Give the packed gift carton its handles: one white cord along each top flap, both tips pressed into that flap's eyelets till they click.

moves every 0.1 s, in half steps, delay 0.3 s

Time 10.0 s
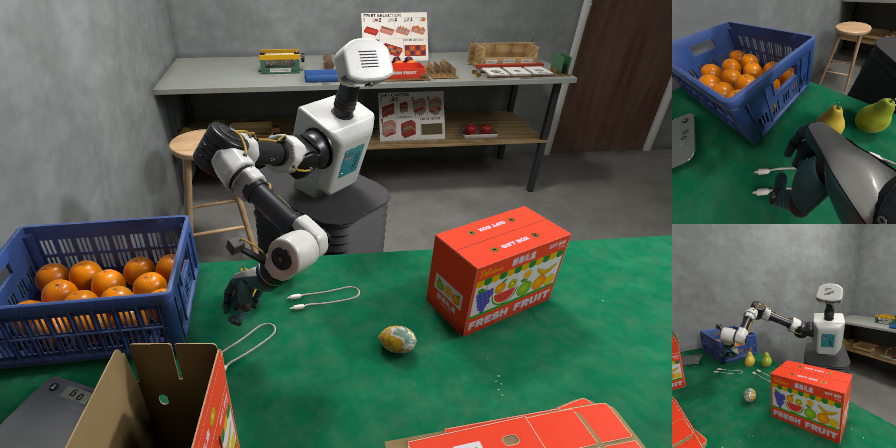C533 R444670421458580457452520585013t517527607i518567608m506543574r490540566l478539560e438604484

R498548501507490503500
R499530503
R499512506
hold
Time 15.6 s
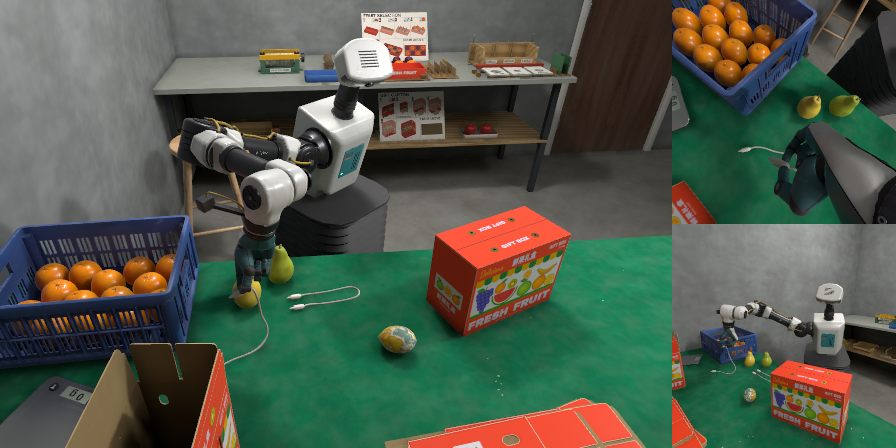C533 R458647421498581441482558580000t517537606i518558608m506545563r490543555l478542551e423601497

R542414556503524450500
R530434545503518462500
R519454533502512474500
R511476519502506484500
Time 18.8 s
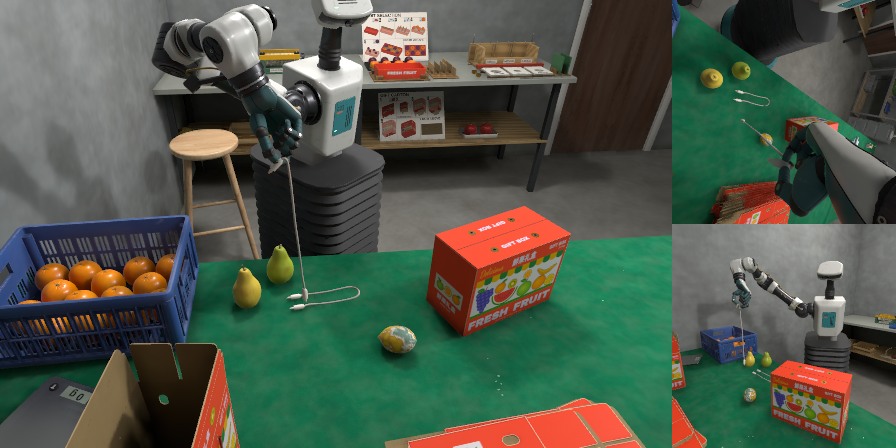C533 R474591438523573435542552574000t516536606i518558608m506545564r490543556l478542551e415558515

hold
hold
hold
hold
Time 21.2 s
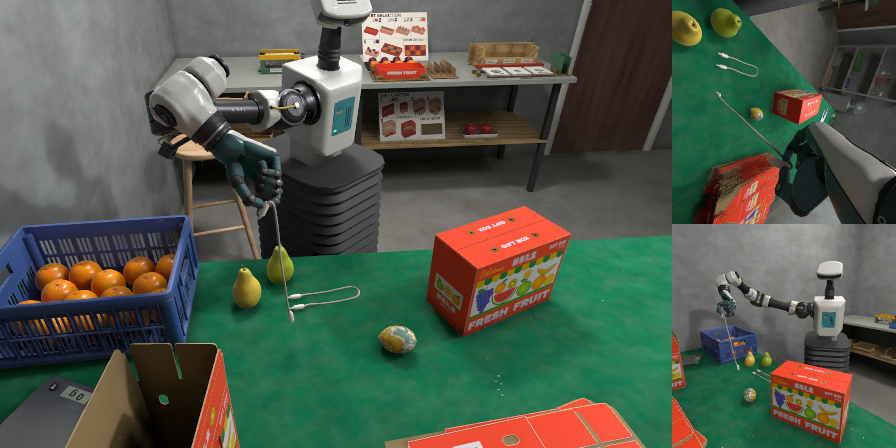C533 R471606414542560432567530568000t516536606i519558608m506545563r490543556l478542551e410588500

R531528474503504486500
R524518486501502490500t501509496i502491495
R511506498
Rt501507497i502493496
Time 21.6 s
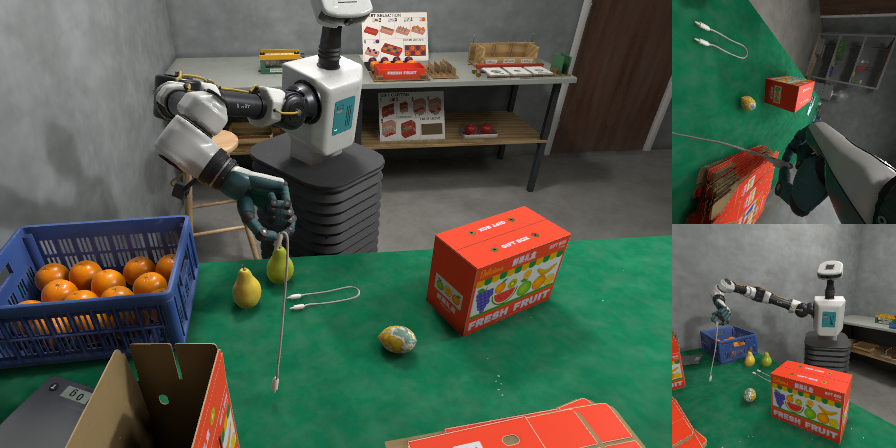C533 R477613408546557432572521566000t515537606i518558608m506545563r490543556l478542551e416577498

Rt501504498i501496497
Rt501503499i500497498m500500501r500500501l501500501
R500496507m500500502r500500502
Rr500499502l501499502
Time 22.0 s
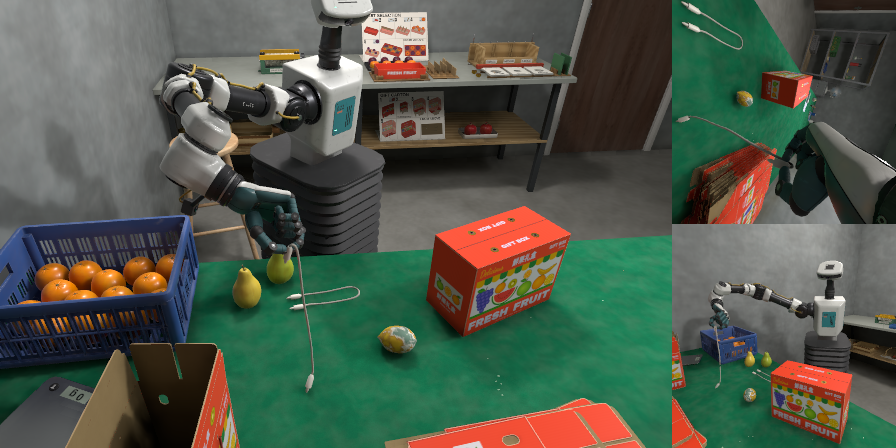C533 R481616405547556432573518566000t515537606i519558608m506545563r490543556l478542551e421574496

Rt501503498i501496498
hold
Rt501504498
R500496507i501495498r500501499l500501499
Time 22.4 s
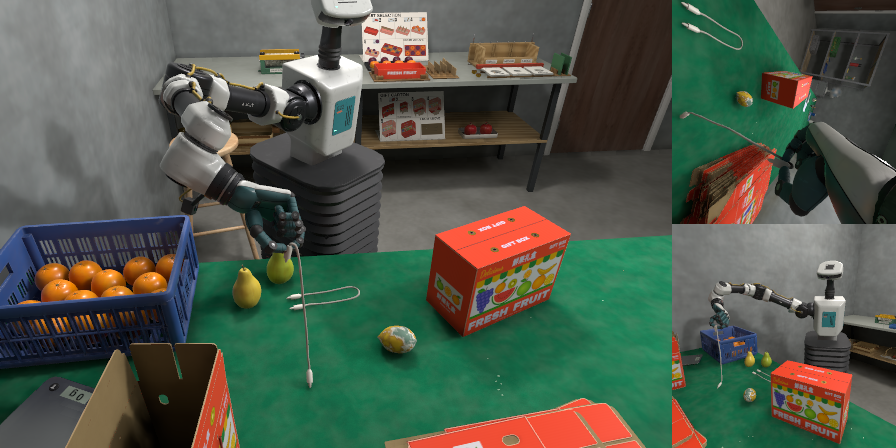C533 R481616405547556432573518566000t516537606i518558608m506545564r490543557l478541552e421574497

Rm500500499
R500496507t500505498r499501498
Rl500500499
Rt500504498m500500499
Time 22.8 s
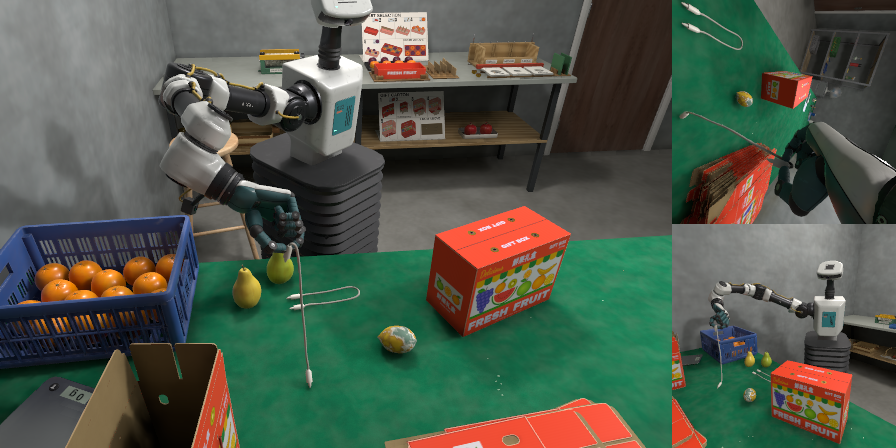C533 R481616405547556432573518566000t516536606i519558608m506545565r490542558l478541552e420574497

Ri500496497
Ri500496498
R486502500499502496500t501503499m500500501r500500501l501500501
R467512491498506489500i501496498m500500502
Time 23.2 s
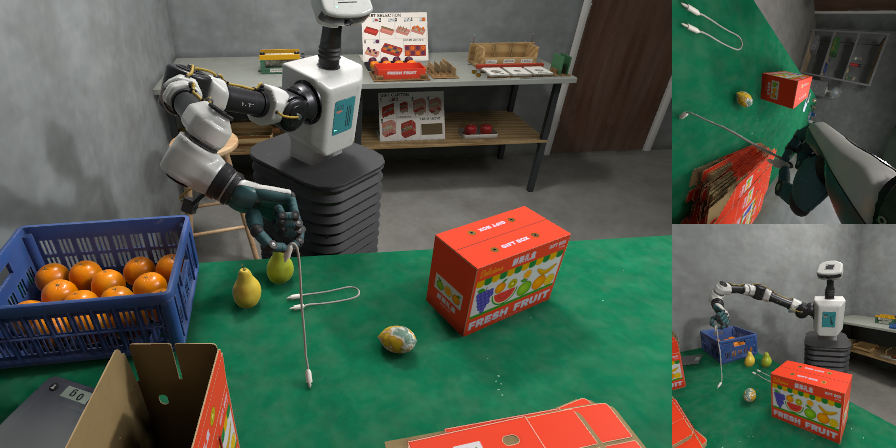C533 R481616406547556432573518566000t516537606i519558608m506545563r489543556l478541551e420574497

R461526485499508484500t501504498
R464536483501508483500
R470538484502508482500
R477542484501506480500e484600491
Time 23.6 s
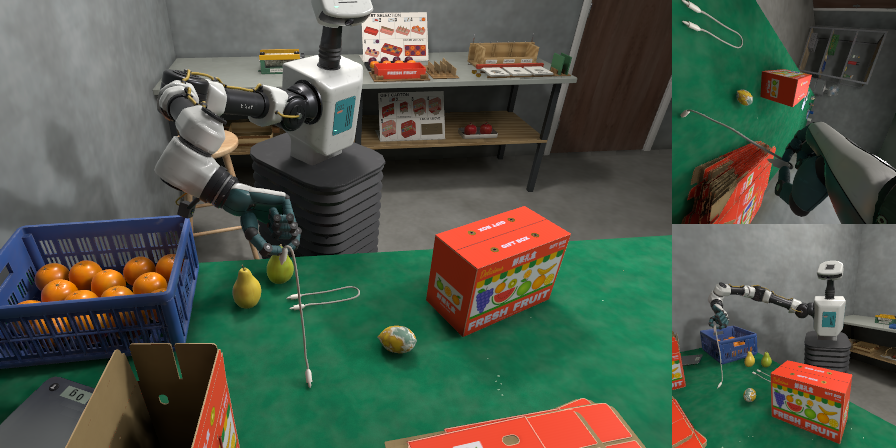C533 R476618403548553430576514563000t516536606i518558608m506545564r490543557l478541552e415583496

R499556484503504479500
R520570484506504477500
R547576483508502476500t501505498i501494497m500500499
R582578486507498474500t501504499i501496498
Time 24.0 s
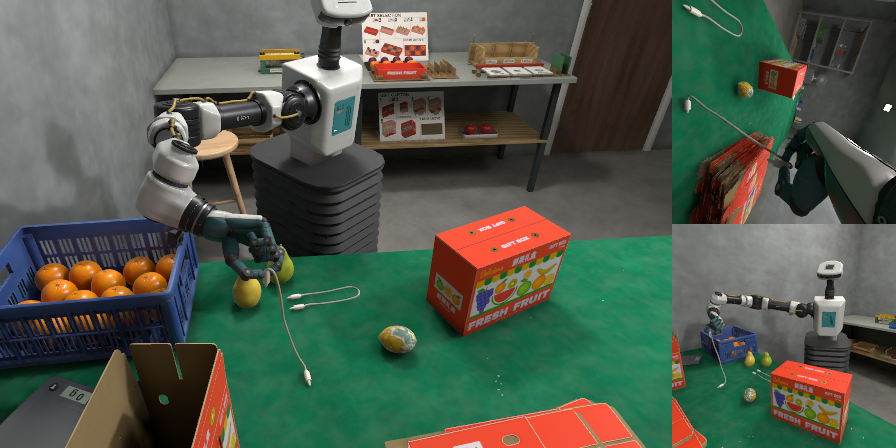C533 R471626399551547428580504560000t516536606i519558608m506545565r490543557l478541552e413596495

R620570492508494476500
R637552500507492478500t500505498i500496497
R646534510507488481500i500495497m500500499r500500499l500500499
R645516516506486484500
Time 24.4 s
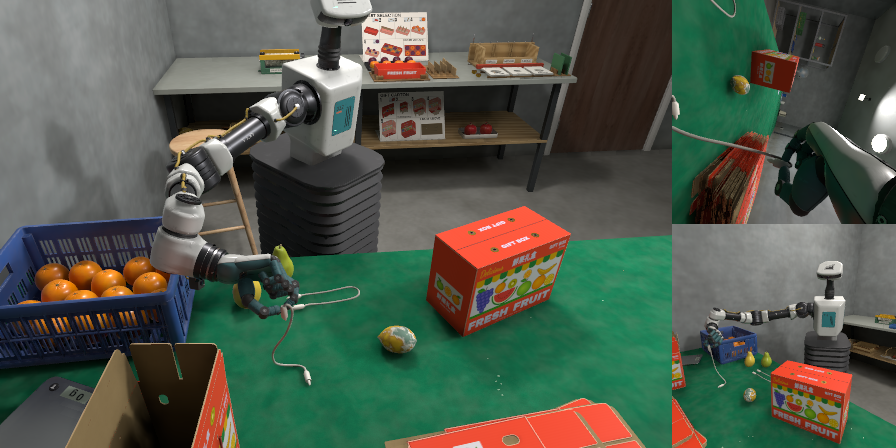C533 R484644394561540431578483560000t516537606i519558608m506545564r490543557l478541552e426629489

R648502524506486487500t501504498
R647488529503486491500t501503498i501497498
R643478537502484492500i501496498m500500501r500500501l501500501
R642468542500484493500t501504498
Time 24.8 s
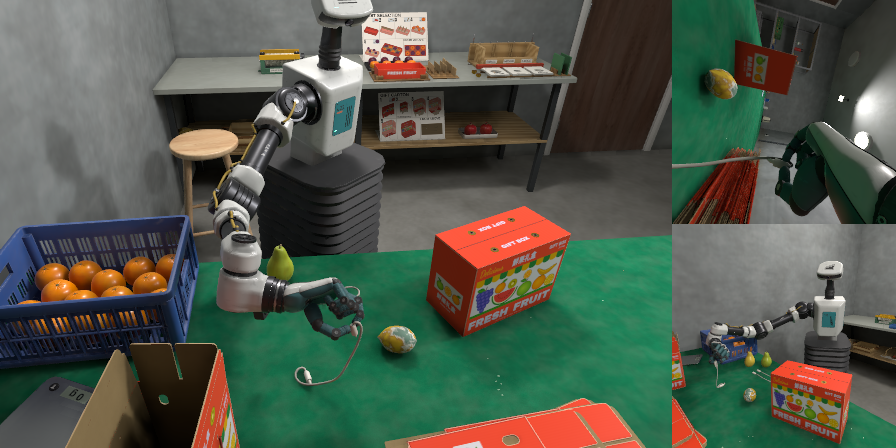C533 R517651396572534440569470566000t515537606i518558608m506545563r490543556l478541551e450640484

R638462547498484494500
R635454551498482494500t502504498
R633446558497482495500r500500499
R628440566496482498500t502505498i501495497
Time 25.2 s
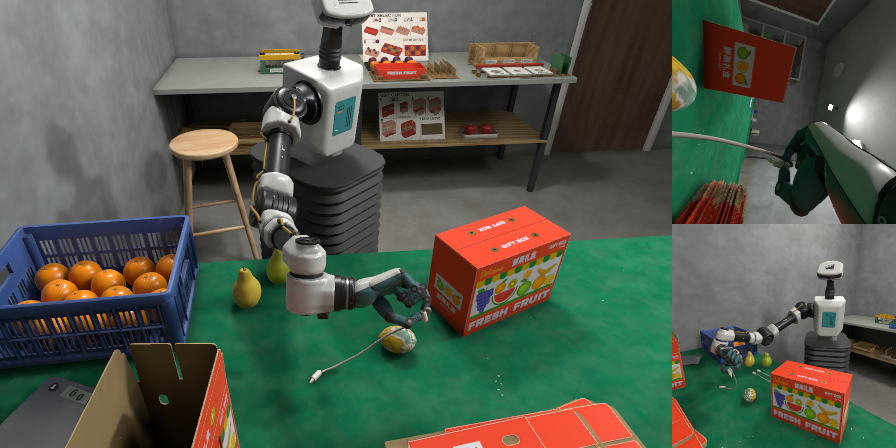C533 R548647404581531449559465573000t516537606i519558608m506545564r490543557l479541552e471642483

R623436572496482498500t501504498i500496498
R616432576493482497500
R612428581492482498500m500500499
R609424588493482500500
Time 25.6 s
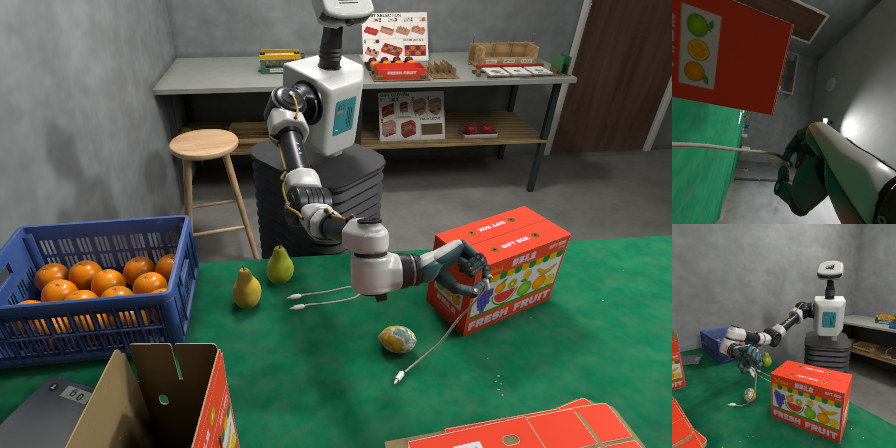C533 R577636416588527460547465581000t517536606i519558608m506545564r490543557l479541552e491637485

R603422592491482501500
R597420599488480501500
R591420603488482501500
R584420607488482501500
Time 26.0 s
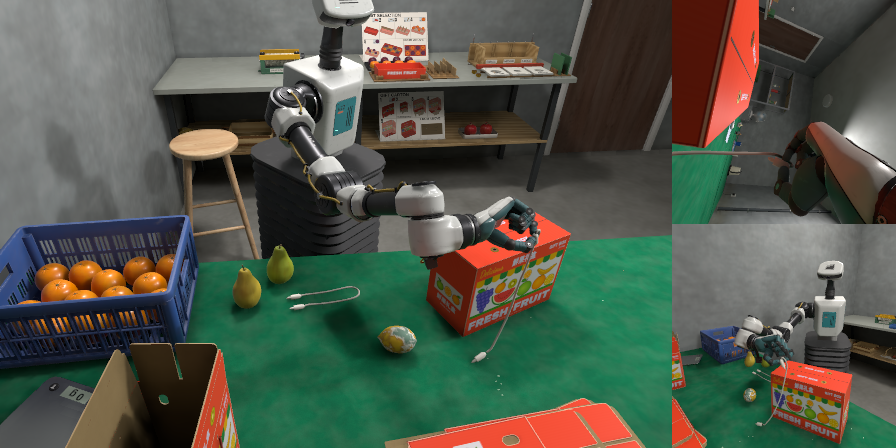C533 R602621434593524471535469588000t517536606i518558608m506545563r490543557l479541552e508628490

R577420612487482502500
R572418618485482503500
R557430606483488504500
R532452573484496506500
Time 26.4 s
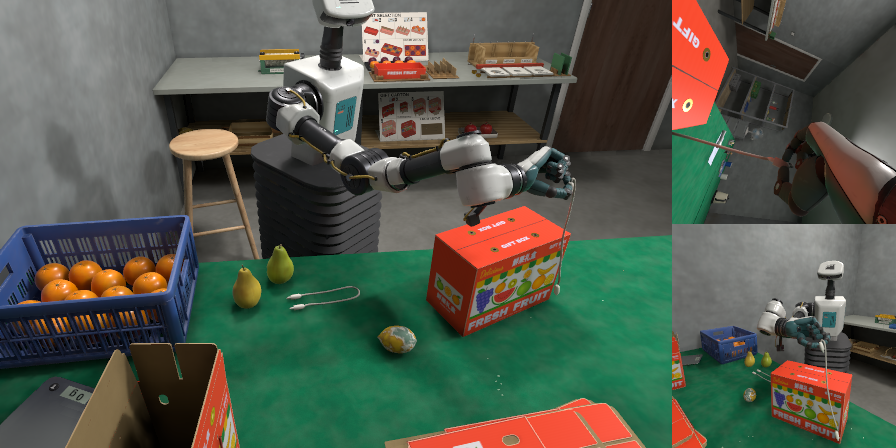C533 R620606453595523481524477594000t517536606i518558608m506545563r490543557l479541552e519620496

R491488523490504507500t501505498l500500499
R444526470499512510500t501504498i501496498
R408556439504518514500t501505498
R389566439504522517500t501506497i501494497
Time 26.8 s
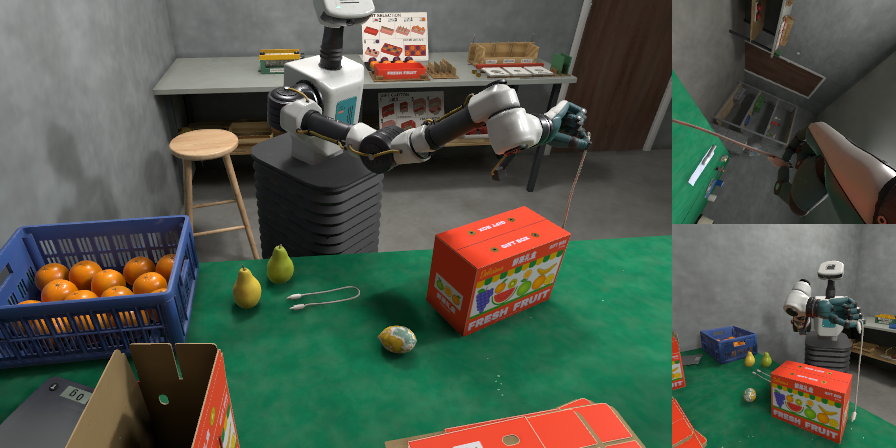C533 R632592475596525486517489598000t517536606i518558608m506545563r490543557l479541552e529614506

R383570455503522519500t501507496i501493496
R377574474501524523500t501508496i501492496
R375572490501524523500t502509495i502491495r500501499
R381566502500524522500
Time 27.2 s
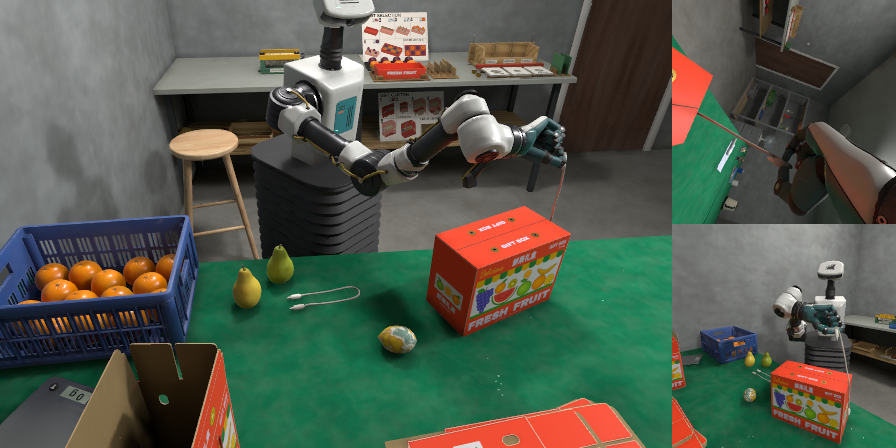C533 R612605462590535474532490594000t517537606i518558608m506545563r490543556l478541551e519635501

R399552510499520520500
R423538515498516516500
R450526515498510511500
R475512509
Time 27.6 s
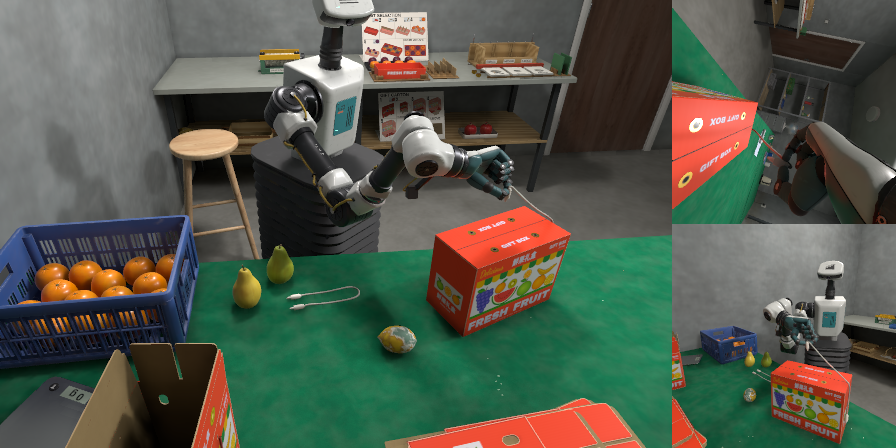C533 R586620460577548459549496587000t517537606i519558608m506545563r490543556l478541551e503653501

Rt501506497i501495497l500501500
R499498503501500502500t500504498i500497498
Rr500500501l500500501
R501496504m500500501r500499501
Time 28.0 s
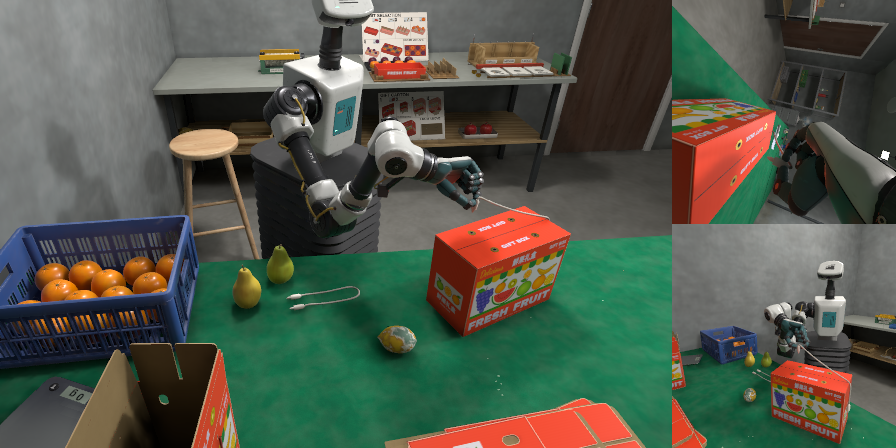C533 R576625461571552453554501584000t518536606i519558608m506545563r490543556l478541551e498657501

Ri501496498
hold
Rt501505498m500500499
Rr500501499l501500499
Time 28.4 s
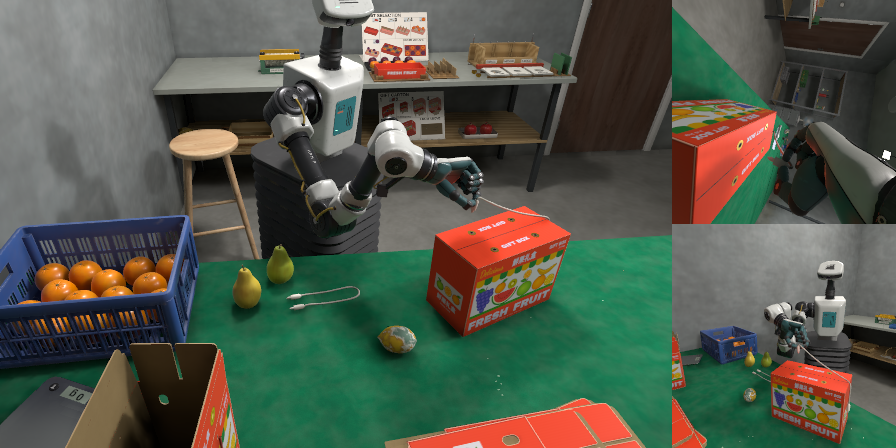C533 R576625462571553454554500584000t517537606i518558608m506545564r490543557l478542552e498657501

hold
hold
hold
R500498500
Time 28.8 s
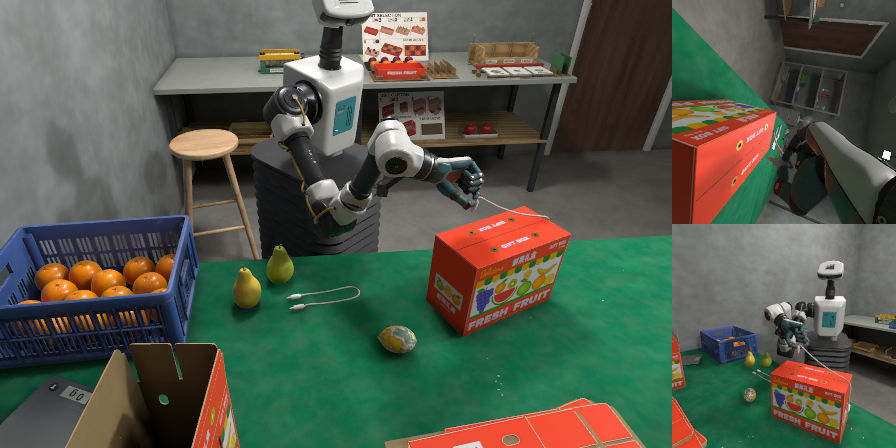C533 R576625462571553454554500584000t517537606i519558608m506545563r490543557l478542552e498657501

hold
hold
Rt500504498i500496498m500500501r500499501l500500501
hold
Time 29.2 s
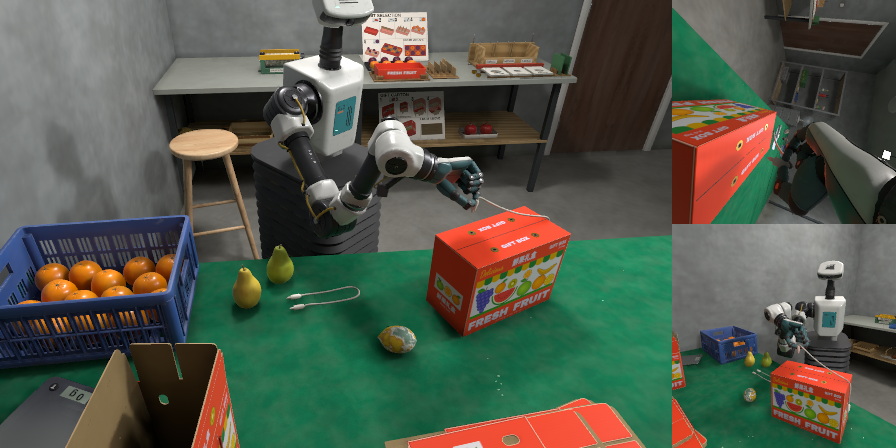C533 R576626461571553454554500584000t517537606i519558608m506545563r490543556l478541551e498657501

hold
Rt501504498m500500501
hold
R502506503
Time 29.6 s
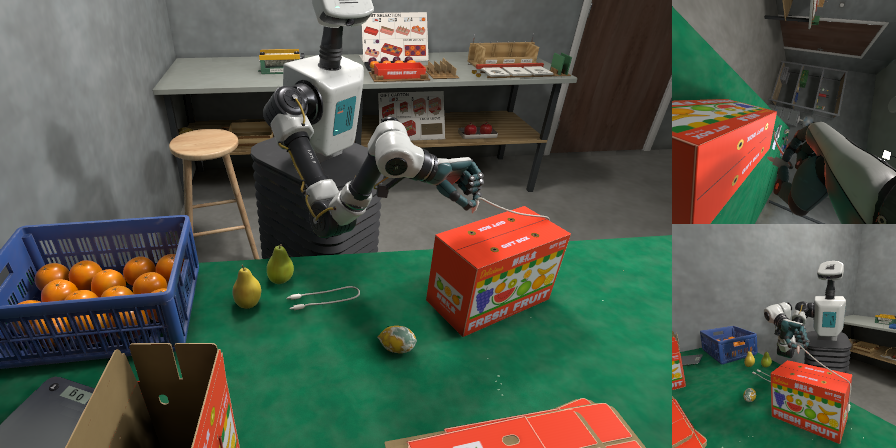C533 R576626461571553454554500584000t517537606i518558608m506545564r490542557l478541552e498657501

R504520507497500499500
R506536508494500499500
R507546510492500498500
R507546510
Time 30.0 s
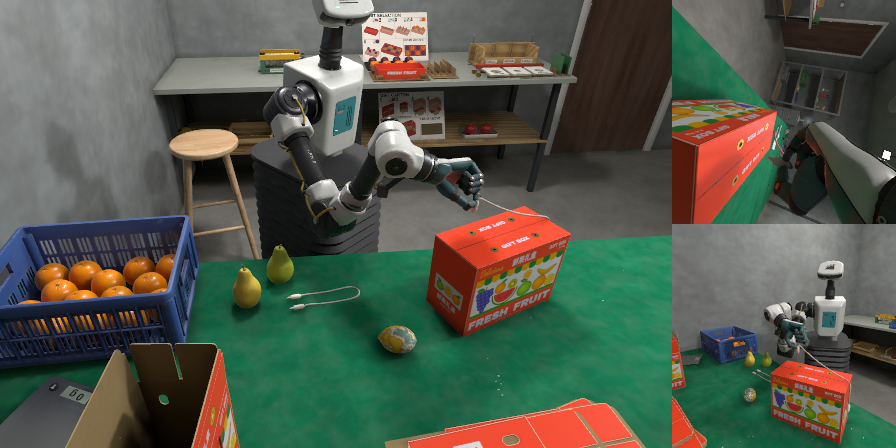C533 R576627461571553454554501584000t517537606i518558608m506545564r490542557l478541552e498658502

R504538507497500499500
R503524505497500499500
R501514502
R499506503
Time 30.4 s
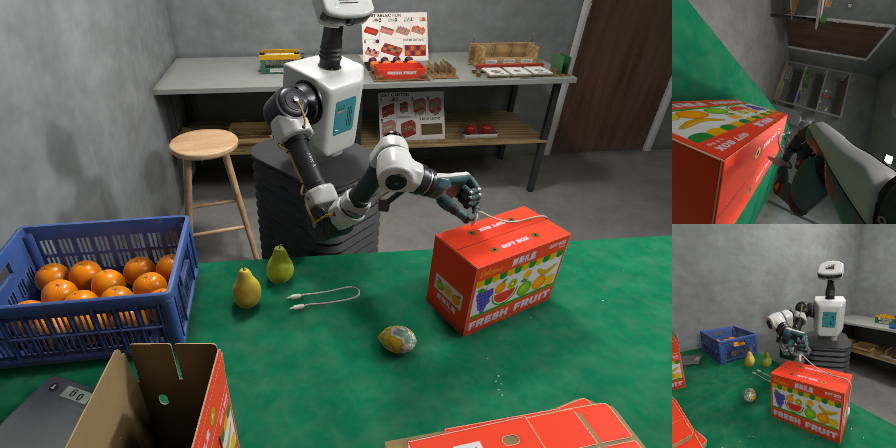C533 R578637463571551452554503584000t517537606i518558608m506545565r490542557l478541552e496665508

hold
Rt501505497i501495497
Rt501507497i501494497m500500499
Rt501508496i501492496r499501499
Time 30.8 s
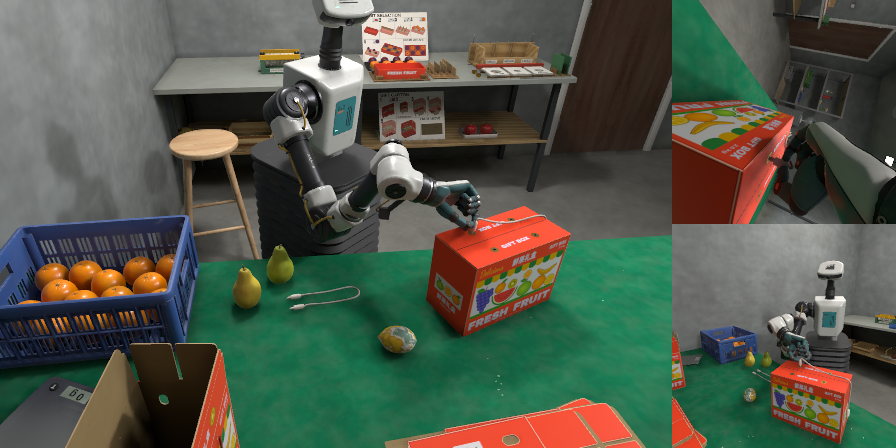C533 R578640463572550451554504584000t517537606i518558608m506545565r490542557l478541552e496666509

Rt502509495l500500499
Rt502510495i502490495m500500499
Rr500500499
hold
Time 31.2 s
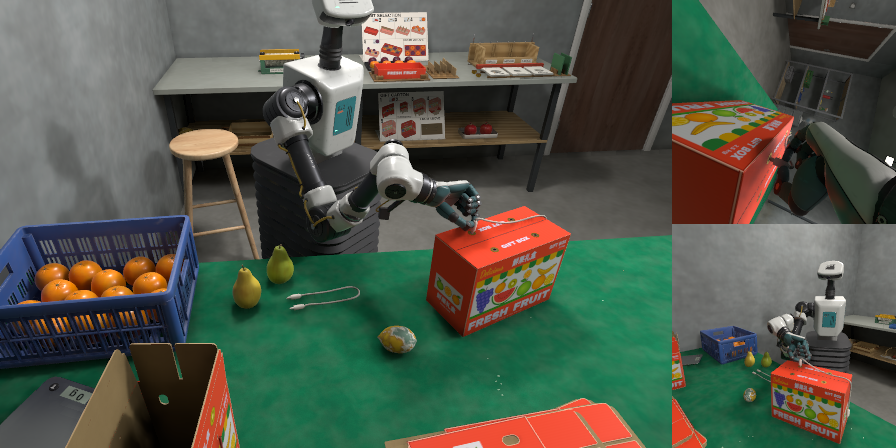C533 R578640463572550451554504584000t517537606i518559608m506545564r490543557l478541552e496666509

Ri502491495
hold
R499502503t502515491i503485491r500500501
R498504501t503518489i504483489
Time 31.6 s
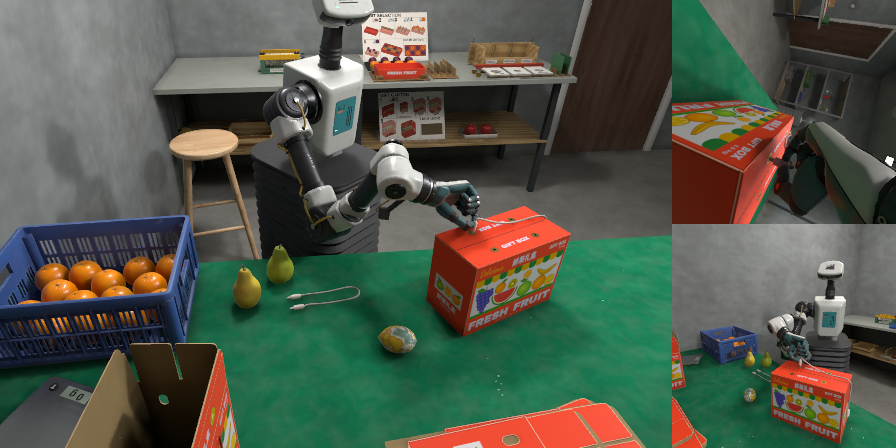C533 R578640463572550451554504584000t517537606i518558608m506545563r490543556l478541551e496666509

R498508501r500501500
R498510501r500500499
hold
R498506501
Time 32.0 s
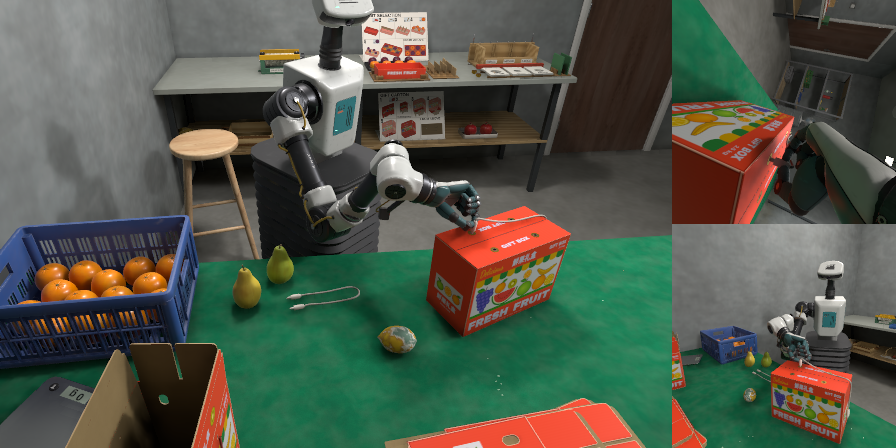C533 R578640463572549451554504584000t517537606i518559608m506545563r490543557l478541551e495666509

hold
hold
hold
hold
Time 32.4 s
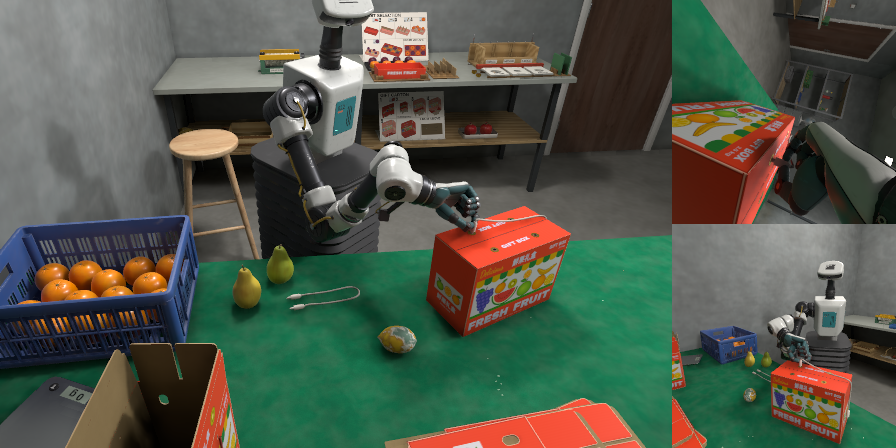C533 R578641463572549451554504584000t516538606i518559608m506545563r490543556l478541551e495666509

hold
R496510498
R493514497
R494516499
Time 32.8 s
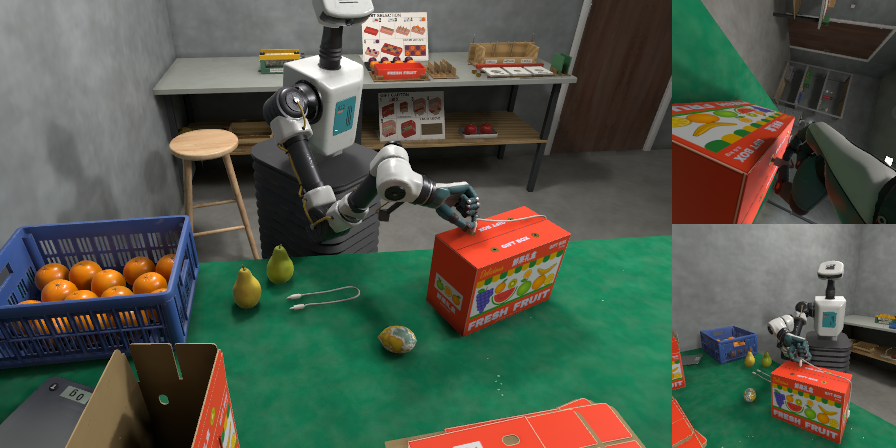C533 R578641463572549451554504584000t516538606i518559608m506545563r490543556l478541551e495666509

R494518499
R496518498
R496518498
hold
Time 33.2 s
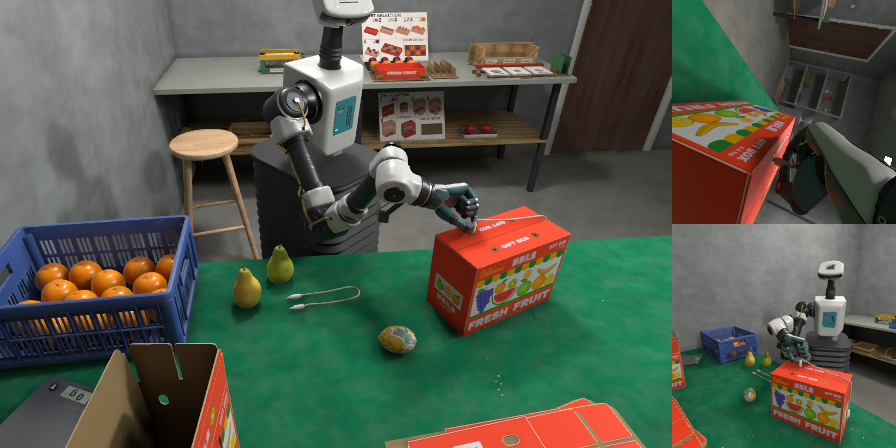C533 R578641463572549451554504584000t516538606i518559609m506545563r490543556l478541551e494667509

R497510499
hold
hold
hold
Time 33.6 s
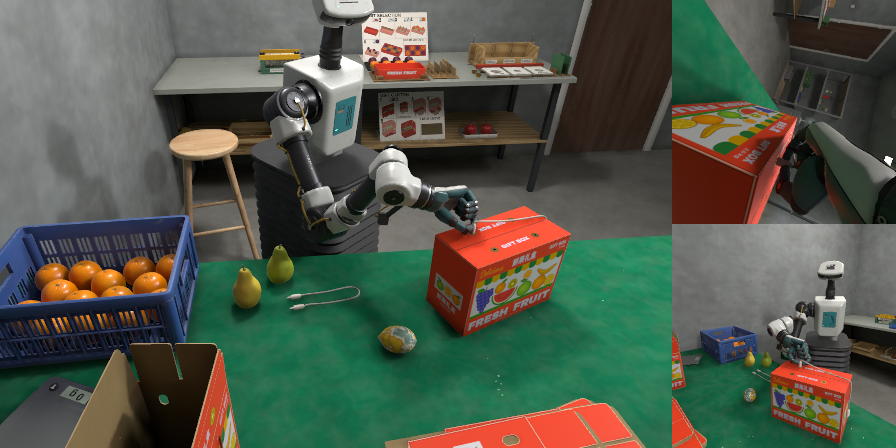C533 R578643462572549451554504584000t515539605i518559609m506545563r490543556l478541551e494667509

Rt505516490i504481487
hold
R497506499
R498500501
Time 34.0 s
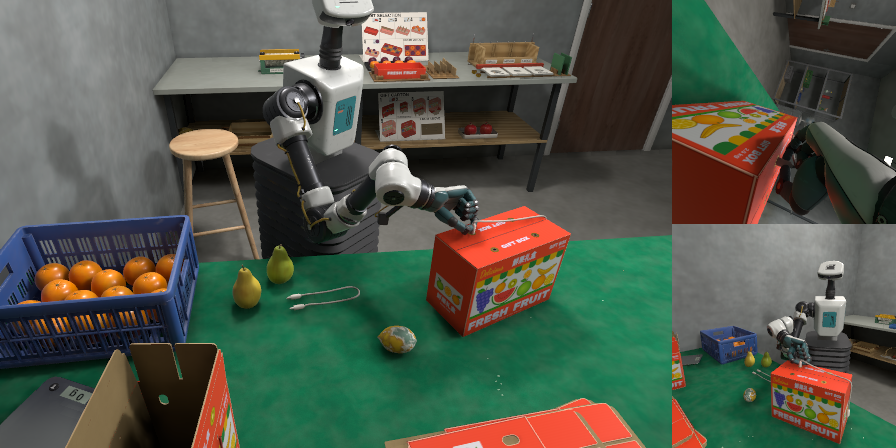C533 R578643462572549451554504584000t515539605i518559609m506545563r490543556l478541551e494667510

R498492501
R499486503
R499486503
hold
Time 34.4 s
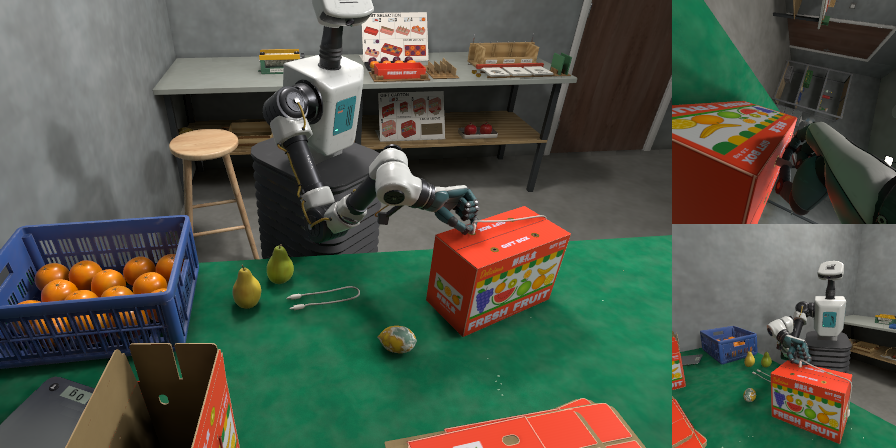C533 R578643462572549451554504584000t516538605i519559609m506545563r490543556l478541551e494667509

hold
hold
Rt503516490
R499494503t501508496i501491495
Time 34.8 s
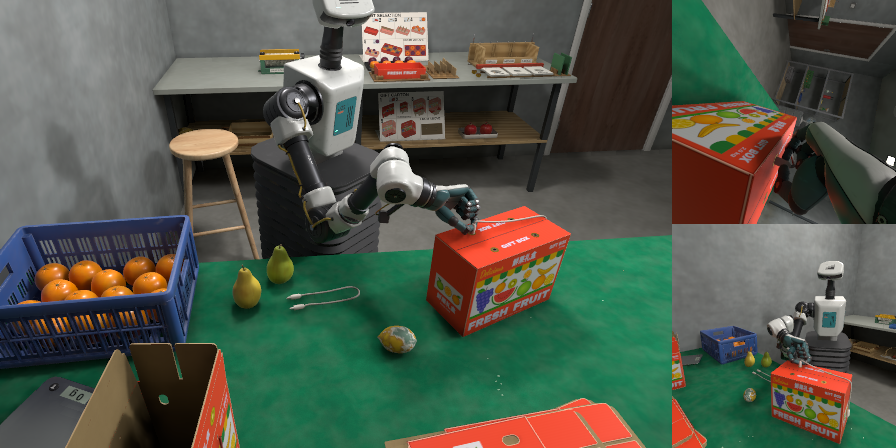C533 R578642462572550451554504584000t518538606i519559609m506545563r490543556l478541551e495667509

R499498503t500499500i500500501
Rt500498500i500502500
Rt500495501i500505500
R493494507t500490500i499509499m500499503r500499502l501499502
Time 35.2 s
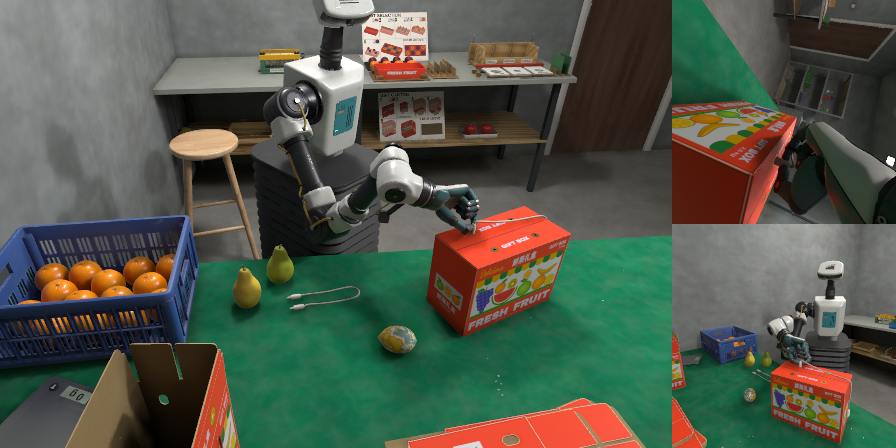C533 R578642462572550451554504584000t518538606i519559609m506545563r490543556l478541551e495667510

R478486514500502500500i499508499m500500506r500499504l500499503
R454476514502512503500i499504499m500500506r500497505l501498506
R434470506503524508500i500500499m500500506r500499506l500500504
R428476479506540513500m500500505r500500504l501500502
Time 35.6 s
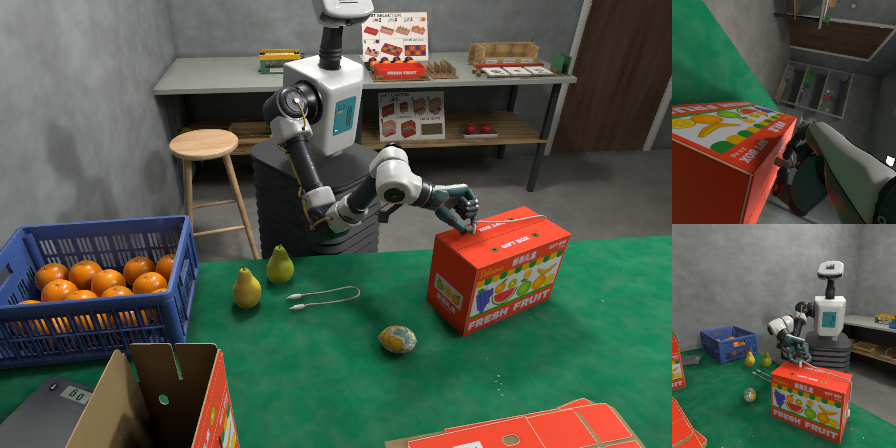C533 R577642463571550451555504584009t518531606i518566609m506544565r490542557l478541552e493668509

R431482450509556513500i500499500m500499504r500501503l500500502
R432480437509564511500r500500502
R432478442509566506500r500500502
R437478456508558502500m500500501l501500502
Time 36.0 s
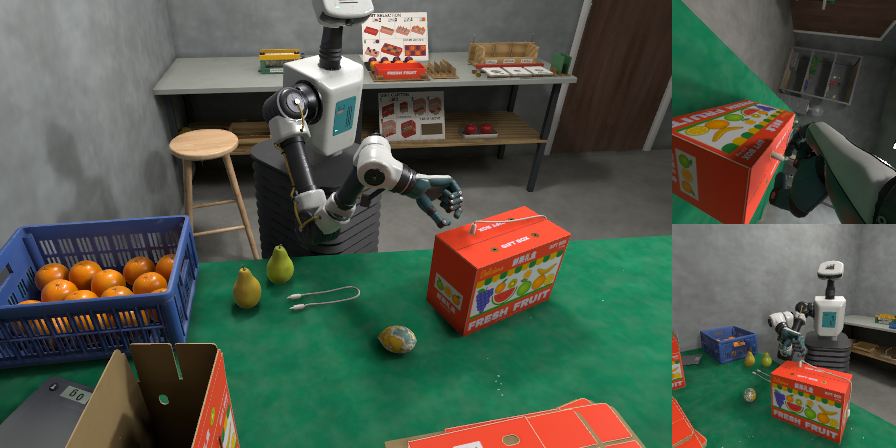C533 R562637460555556438572505569014t518527606i518568608m506544572r490541563l478540556e487668507

R446480469507548500500r500499501
R459482479504536499500
R475488488503524501500
R488492496500512500500
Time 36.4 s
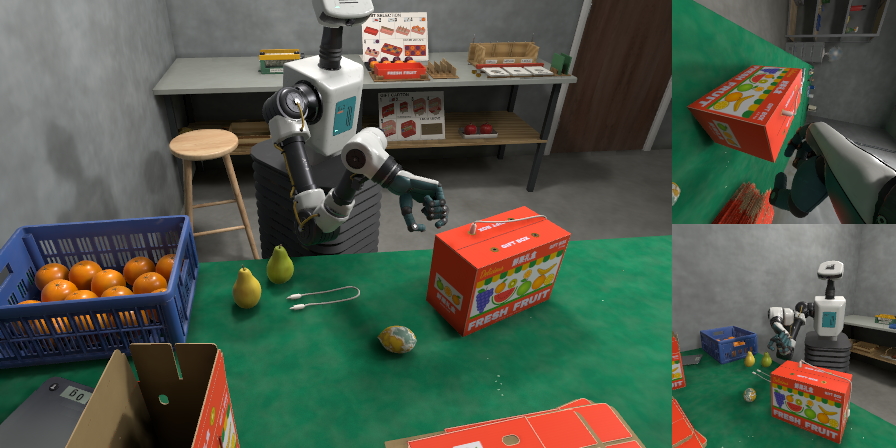C533 R547634448523562425595504532013t518527606i518567608m506543574r490541565l479539559e488666505

hold
hold
hold
B501500503
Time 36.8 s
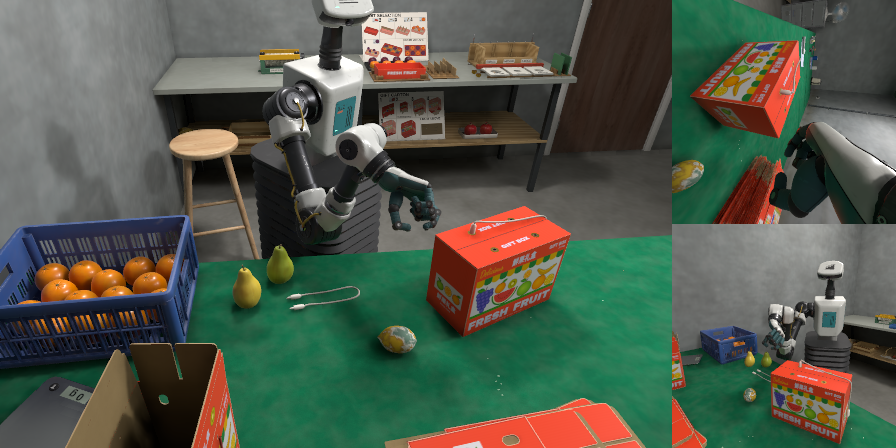C533 R542632445512564424598503518013t518527606i518567608m506543574r490540566l479540559e489666505

B502501513
B504503526
B506505538
B509506549
B510507559
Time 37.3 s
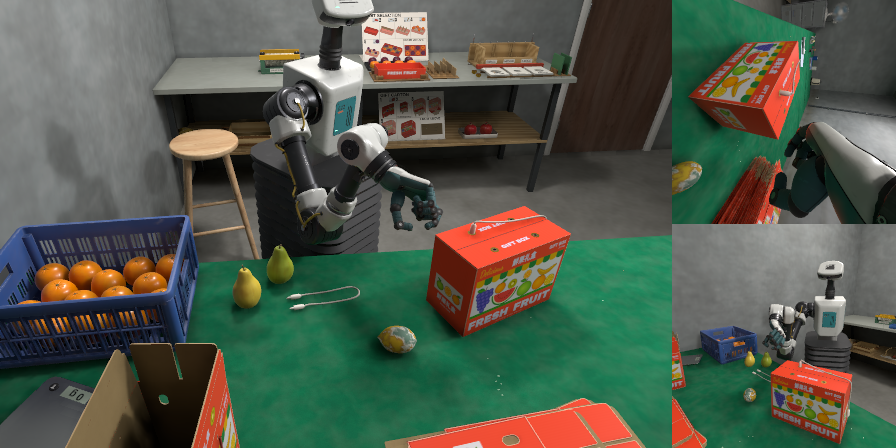C533 R546632447514563424598503521013t518527606i518567608m506543574r490540566l479540559e494666506

B511508567
B512509572
B513509575
B512509575
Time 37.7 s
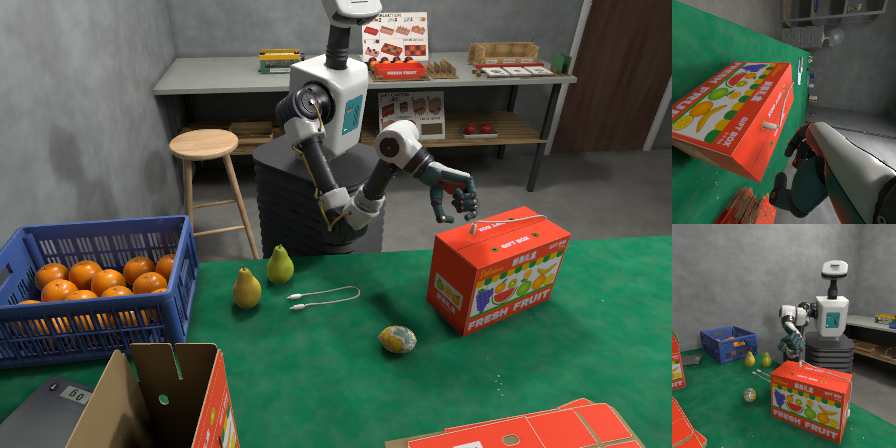C533 R575632457526564427593503536013t518527606i518567608m506543574r490540566l479540559e515666507

B512509572
B511508568
B510507560
B509506550
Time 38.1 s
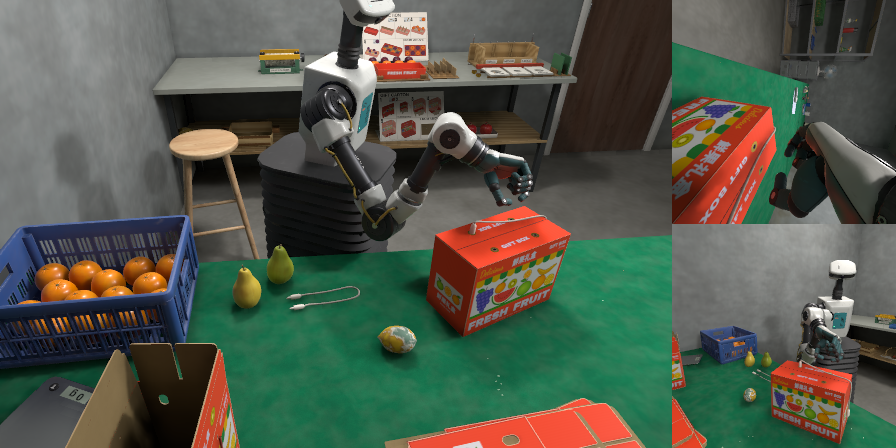C533 R611632479541564435583503556013t518527606i518567608m506543574r490540566l479540559e542666515

B507505539
B504503527
B502501513
hold
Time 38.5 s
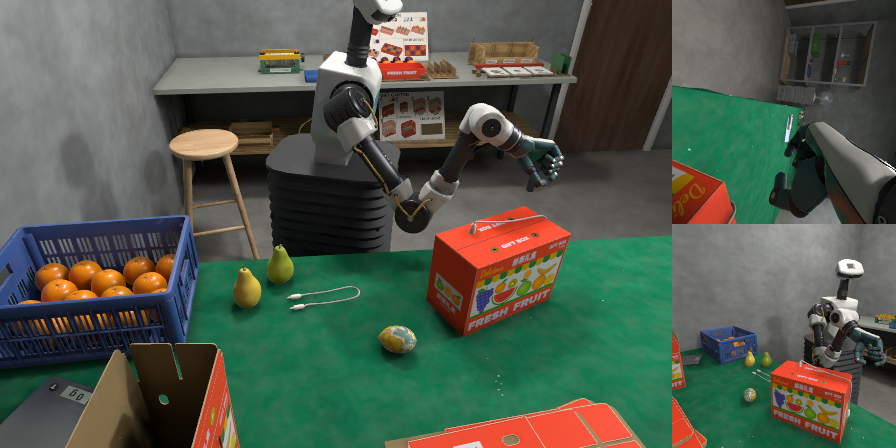C533 R635632501552563443572503569013t518527606i518567608m506543574r490540566l479540559e559666523

hold
hold
hold
R505506489505510504500
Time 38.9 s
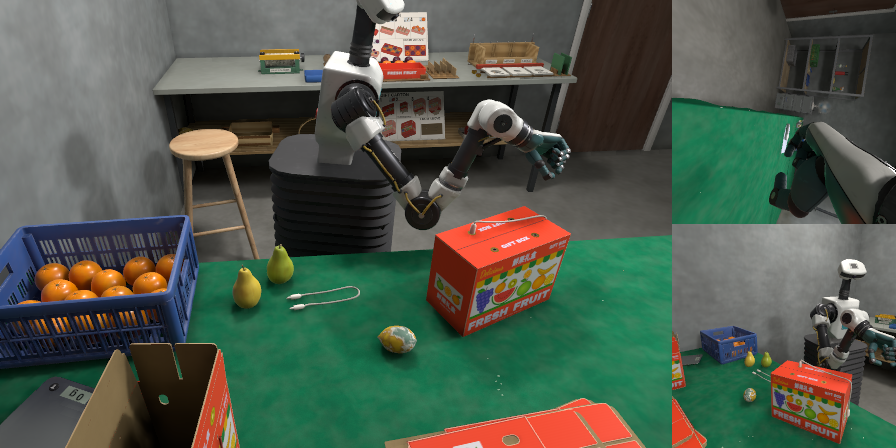C533 R639632506554563445570503572013t518527606i518567608m506543574r490540566l479540559e561666524

R511516473510522508500
R515528458515536512500
R516538448517546515500
R515544444518554517500
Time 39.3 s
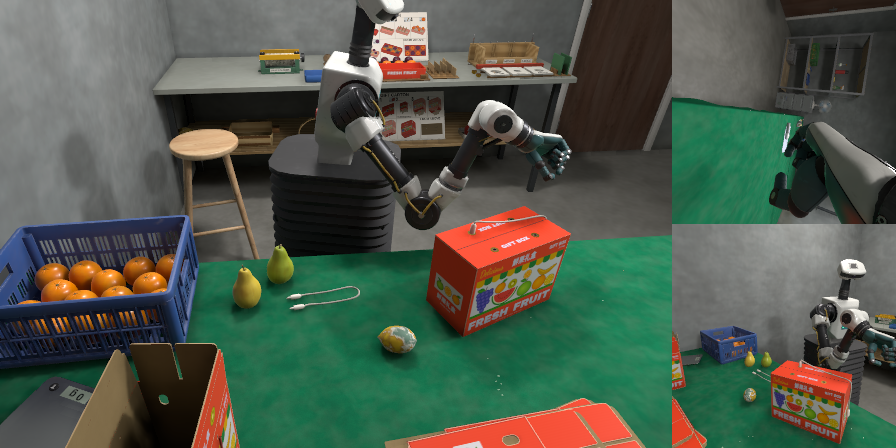C533 R639634504550566444573503568013t518527606i518567608m506543574r490540566l479540559e562666525

R513548441519560518500
R508548444515562519500
R502548448509564518500
R499546455504566517500
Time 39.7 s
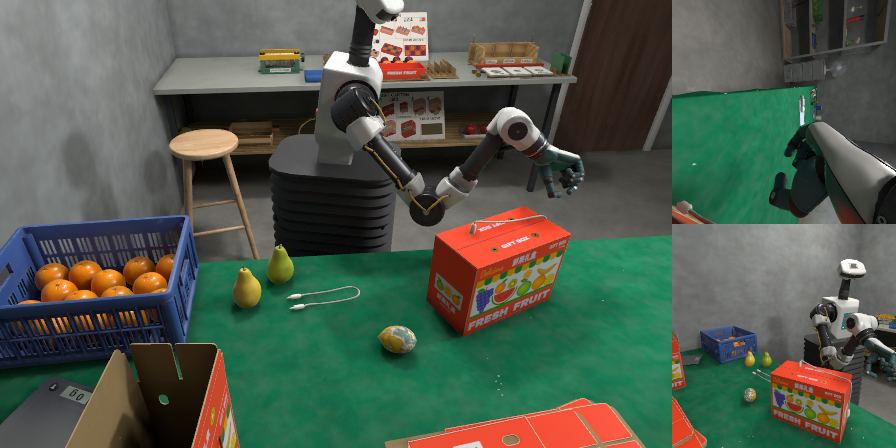C533 R642644492521578441592505539013t518527606i518567608m506543574r490540566l479540559e566663527

R495544460499566517500
R492540467492564517500
R490536471485564517500
R488530479477562516500
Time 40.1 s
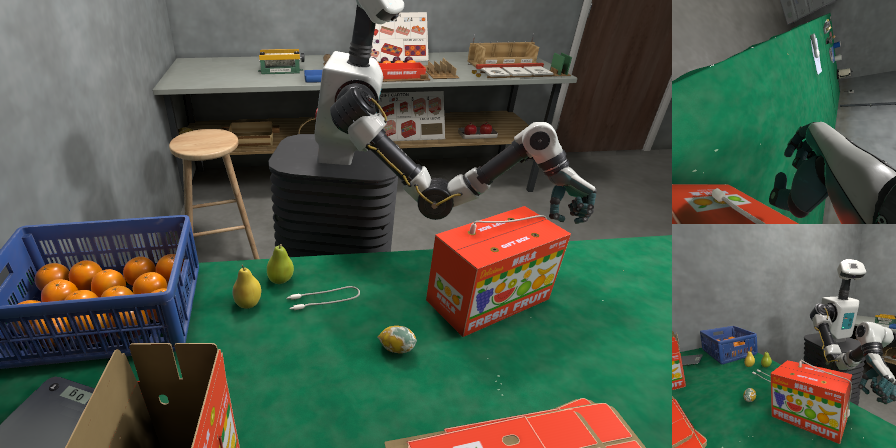C533 R641655481482583447598517493013t518527606i518567608m506543574r490540566l479540559e572658531

R489522483470558516500
R492512491463550513500
R495502503457546512500
R496492541457542512500
